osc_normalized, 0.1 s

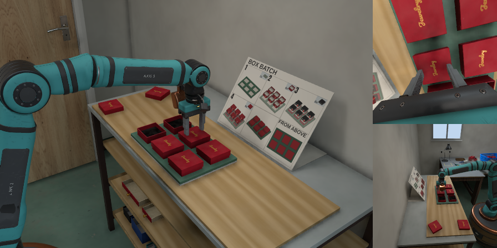R 775 153 80, 0 0 -100, -97 -24 0, 58. Camera 348 -932 780, 30 81 -50, 94 -34 0

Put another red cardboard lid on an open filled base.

[-0.003, 0.089, 0.033, 0.000, 0.001, -0.055, -0.78]
